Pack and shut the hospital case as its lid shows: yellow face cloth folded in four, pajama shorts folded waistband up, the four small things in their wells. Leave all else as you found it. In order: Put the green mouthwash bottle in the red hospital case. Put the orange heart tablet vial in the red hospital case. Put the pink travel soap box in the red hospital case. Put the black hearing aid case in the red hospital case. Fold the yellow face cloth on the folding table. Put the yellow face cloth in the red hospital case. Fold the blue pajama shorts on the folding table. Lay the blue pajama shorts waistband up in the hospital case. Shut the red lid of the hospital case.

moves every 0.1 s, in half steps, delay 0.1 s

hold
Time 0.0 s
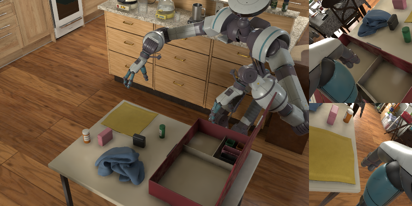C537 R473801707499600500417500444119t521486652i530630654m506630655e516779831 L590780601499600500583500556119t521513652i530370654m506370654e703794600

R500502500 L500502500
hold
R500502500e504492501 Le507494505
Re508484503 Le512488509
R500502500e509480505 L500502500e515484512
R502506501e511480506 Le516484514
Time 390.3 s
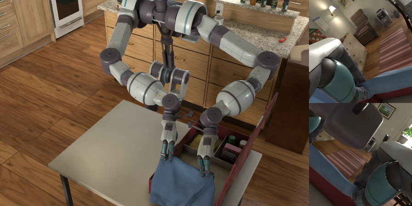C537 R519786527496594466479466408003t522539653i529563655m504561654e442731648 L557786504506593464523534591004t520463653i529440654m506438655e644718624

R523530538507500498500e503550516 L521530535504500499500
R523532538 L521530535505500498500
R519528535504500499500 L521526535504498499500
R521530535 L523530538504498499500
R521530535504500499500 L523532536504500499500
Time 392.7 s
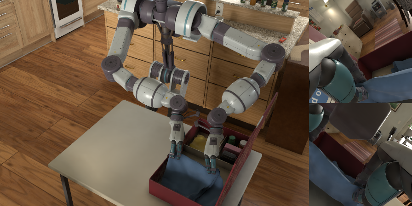C537 R529801544498596473479473406003t522539653i529563655m504561654e443745653 L567801521508595471522527594004t520463653i529440654m506438655e651712632

R516522525503500499500e510544519 L516524527503500499500
R516524527503500499500e510542519 L516524525
R516524527e509526512 L516524525503500499500
R516524527502500501500e506518506 L516524525504500499500
R516524525503500499500e506516506 L516524527504498499500
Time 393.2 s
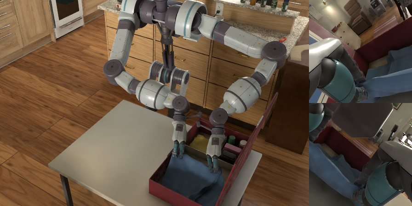C537 R533807551498597475479475406002t522539653i529563655m504561654e445753657 L572808528508596473523524594004t520463653i529440654m506438655e653710634

R516524525504500499500e506516506 L516524525503498499500
R516522527e506514506 L516524527503500499500
R518524528503500499500 L516526527504500499500
R518522528e509532516 L516522527
R518524528503500499500e515546524 L518522528
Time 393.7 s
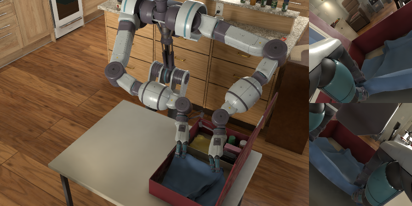C537 R538814558499597477479477405002t522539653i529563655m504561654e447759659 L576814535509597476522522595004t520463654i529440654m506438655e655708635

R515524529e513542522 L518524528503500499500
R516522527e510524514 L516520527
R518522528 L516522527
R518524528502500501500 L518524528
R518522528 L518524528
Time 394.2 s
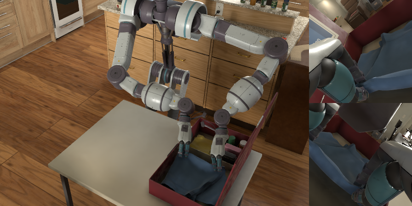C537 R542820565499597478478478405002t522539653i529563655m504561654e450766664 L580820542509597477522521595004t520463654i529440654m506438655e656706637

R516520527e510530519 L518520528503498499500
R515518524e513536524 L515518524
R508514518503500499500e511532523 L509512516
R505504508 L504504508
L501502503
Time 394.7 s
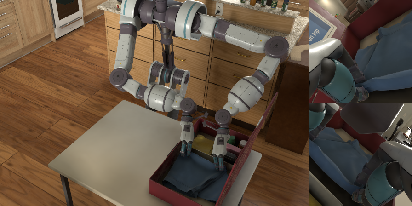C537 R545824570499598479478479405002t522539653i529563655m504561654e452773668 L583824547510597477521520596004t520463654i529440654m506438655e657704638

hold
hold
hold
R498502499m502491496 L500500500i500519491m500511494
Rt501522493i500489495m502499498 L498502499t503476493i501508496m500502497
R499504497t500504498i501512501m501514500 L499504497498502499500t502495498i501488501m500486500
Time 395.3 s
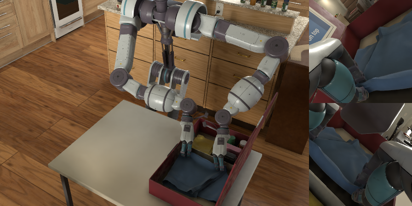C537 R545824570499598479478479405003t522539653i530563655m505562654e452773668 L583824547510597478521520596004t520463653i529439654m505437655e657705638

R499502497t499490500i500523500m501526502 L499502497t501508500i500474501m501477500
R499502497t499486500i499523499m500519500 L499502497t501512500i500475500m500481499
R499502497t499486501i499517499m500514500 Lt500513500i500482499m500485499
R497502497t499495500i500506499m500505499 L499502497499500502500t500505500i500494499m500494500
R497502497i500501500 L499502497t500501500i500499500
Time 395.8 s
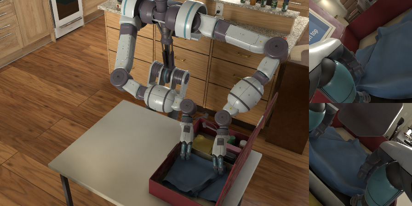C537 R544825569499598479478479405042t521527653i529589654m506588654e452773668 L583825546509597477522521595042t521473653i530411654m506411654e656705638

Rt500501500
hold
Ri500499500
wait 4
R500488500 L501488498
R501476498 L499476497
R499458497498498499500 L499458497
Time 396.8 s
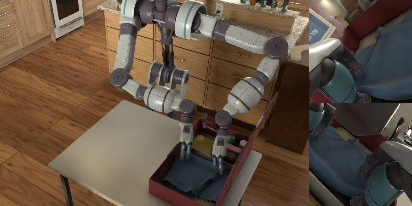C537 R544824569499598479478479405041t521527653i529588654m506588654e452772668 L583824546509597476522521595041t521473653i530411654m506411654e657704638

R499450497 L496450499
R496446499e488478485 L497442497t500499500
R496446501 L496444499503500499500
R490446505 L493446502
R484448509 L490448503
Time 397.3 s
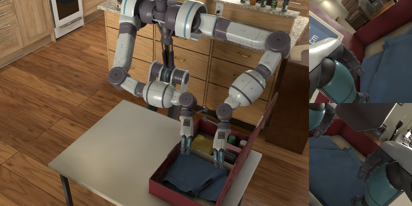C537 R543810569499598478479478405040t521527653i529588654m506588654e449768665 L582811545510597477522520595040t521472653i530411654m506411654e659696641

R479450512e475484493 L487450506
R477448511e473480492 L488448504
R477448511e474478491 L487448506
R478450513e469466485 L487450506
R476452513e461452479 L487450508e508484513
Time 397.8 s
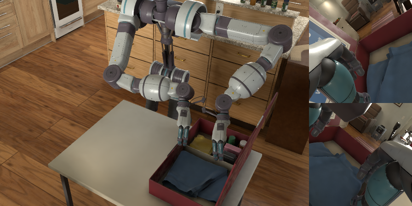C537 R538797572500598478479478405040t521528653i529588654m506588654e441763663 L579797547510597477522520595040t521472653i530411654m506411654e660690644

R474452514e463456485 L485452507
R468460518502502501500e463472495 L483458511
R460468522e456470497 L484466514499502502500
R457478525e446460496 L484472514499504502500
R454482526e446466502 L484476514501504503500
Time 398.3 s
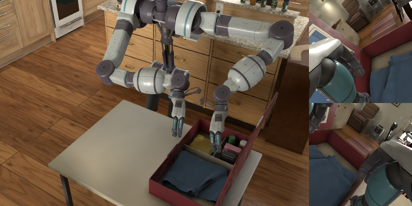C537 R530787576499598478478478405040t521528653i529588654m506588654e430753661 L575787549509597477523521595040t521472653i530411654m506411654e662686647

R454486528502502501500e451484512 L484480515501504503500
R452484527e455496518 L484480515501504503500
R454484528500504500500e457496519 L483480517501504503500
R454484528 L483480517501504503500
R454484528 L483478517501504503500
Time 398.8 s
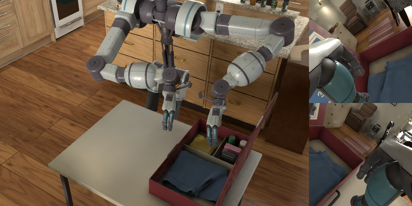C537 R518783583499598478476478405040t521528653i529588654m506588654e418751665 L571781553506597477526521594040t521472653i530411654m506411654e662683649

R454484528502502501500 L483478517501504503500
R454486528 L483478517501504503500
R452486527502502501500e457490520 L484480515500504500500
R454484528e456488522 L484480515502506501500
R454484528500502500500e458490523 L483480517501506503500
